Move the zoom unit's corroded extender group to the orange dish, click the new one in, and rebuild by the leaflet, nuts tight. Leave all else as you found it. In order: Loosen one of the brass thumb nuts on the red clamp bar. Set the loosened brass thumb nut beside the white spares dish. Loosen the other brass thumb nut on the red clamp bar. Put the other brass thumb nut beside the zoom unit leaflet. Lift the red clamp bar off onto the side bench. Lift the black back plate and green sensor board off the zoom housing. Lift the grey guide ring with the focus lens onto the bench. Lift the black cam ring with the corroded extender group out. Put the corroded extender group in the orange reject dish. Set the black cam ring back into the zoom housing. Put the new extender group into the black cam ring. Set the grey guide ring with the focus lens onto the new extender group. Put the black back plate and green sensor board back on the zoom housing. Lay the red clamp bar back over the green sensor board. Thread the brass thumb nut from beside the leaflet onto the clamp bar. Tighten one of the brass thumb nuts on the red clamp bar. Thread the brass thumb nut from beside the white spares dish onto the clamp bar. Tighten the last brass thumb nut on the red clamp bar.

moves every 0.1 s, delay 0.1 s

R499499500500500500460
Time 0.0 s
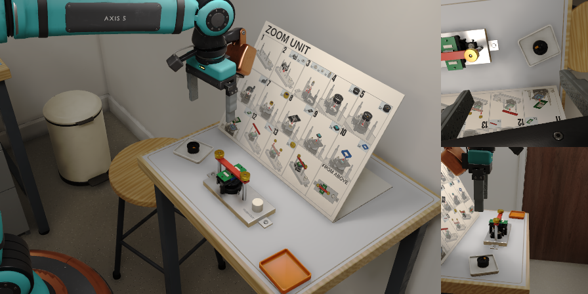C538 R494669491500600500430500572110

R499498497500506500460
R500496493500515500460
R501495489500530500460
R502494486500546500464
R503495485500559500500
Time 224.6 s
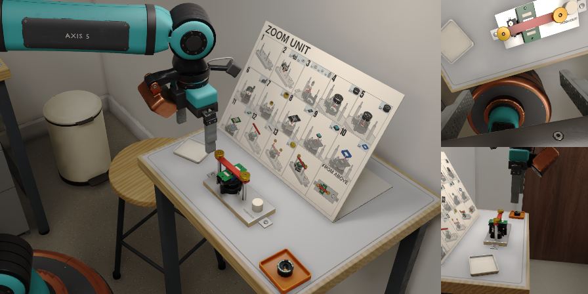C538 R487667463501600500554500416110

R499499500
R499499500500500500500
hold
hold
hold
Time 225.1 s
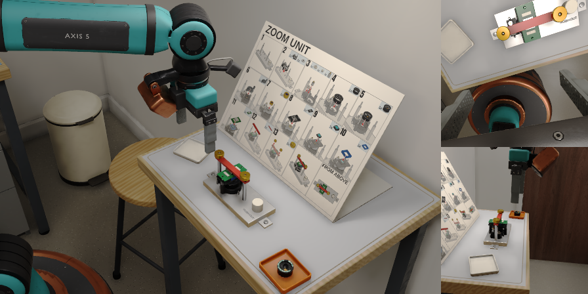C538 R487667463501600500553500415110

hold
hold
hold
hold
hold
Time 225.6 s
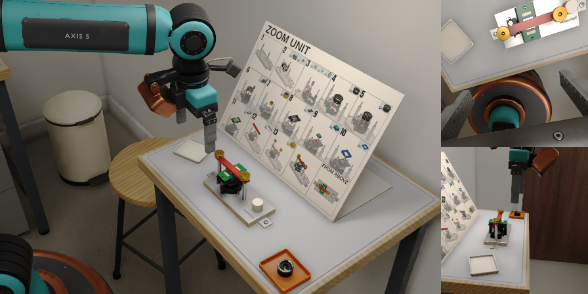C538 R487667463501600500553500415110

done
